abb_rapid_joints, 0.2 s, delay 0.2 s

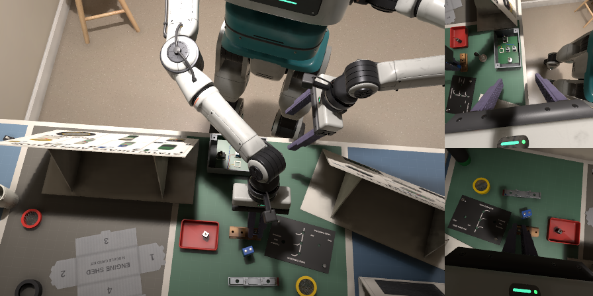R joints 78 -12 -86 46 -119 71 48, 610 113 46, 37 9 -93, 24 -97 0, 12. L joints 120 57 -122 137 -84 52 2, 342 128 130, 11 -36 -93, -95 -30 0, 90. Torso joints 392. Base. Camera 785 84 1023, -35 -12 -93, -31 95 0
T_ROB_R: MoveAbsJ [78.4,-12.3,-86.5,46.3,-118.7,71.1,48.1], vmax, fine, tool0;
T_ROB_R: g_MoveTo 12.3;
T_ROB_L: MoveAbsJ [120.0,57.3,-122.3,136.5,-84.3,52.3,1.6], vmax, fine, tool0;
T_ROB_L: g_MoveTo 90.0;
Set_torso [392.2];
Set_base [0.0,0.0,0.0];

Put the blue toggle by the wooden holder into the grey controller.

T_ROB_R: MoveAbsJ [83.1,-6.0,-84.4,60.4,-116.8,78.6,53.6], vmax, fine, tool0;
T_ROB_R: g_MoveTo 0.3;
T_ROB_L: MoveAbsJ [120.0,57.2,-122.3,136.5,-84.3,52.3,1.7], vmax, fine, tool0;
